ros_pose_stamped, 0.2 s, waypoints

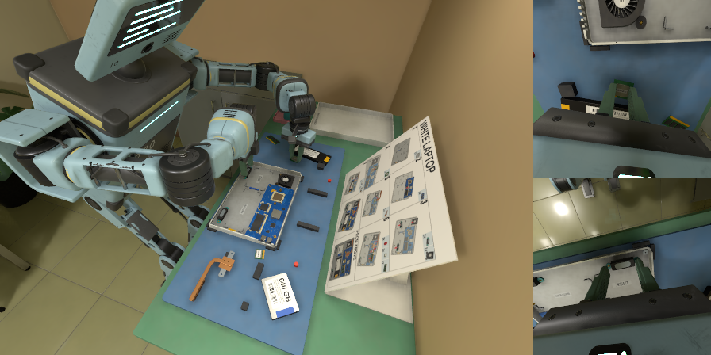R 383 101 42, 1 1 -100, -1 100 1, 46. L 527 227 35, 0 -1 -100, -97 25 0, 22. Base. Camera 666 -494 646, -24 67 -71, 94 34 1
right_pose: {position: {x: 0.3825, y: 0.1007, z: 0.0424}, orientation: {x: -0.007, y: 1.000, z: 0.004, w: 0.005}}
right_gripper: {position: 0.0459}
left_pose: {position: {x: 0.5266, y: 0.2267, z: 0.0348}, orientation: {x: 0.612, y: -0.791, z: 0.005, w: 0.005}}
left_gripper: {position: 0.0218}
base: {forward: 0.0000, left: 0.0000, turn_left: 0.000}

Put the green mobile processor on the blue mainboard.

right_pose: {position: {x: 0.3878, y: 0.0809, z: 0.0604}, orientation: {x: 0.037, y: 0.999, z: 0.002, w: 0.005}}
left_pose: {position: {x: 0.5257, y: 0.2071, z: 0.0540}, orientation: {x: 0.677, y: -0.736, z: 0.004, w: 0.003}}
left_gripper: {position: 0.0125}
base: {forward: 0.0004, left: 0.0005, turn_left: 0.000}
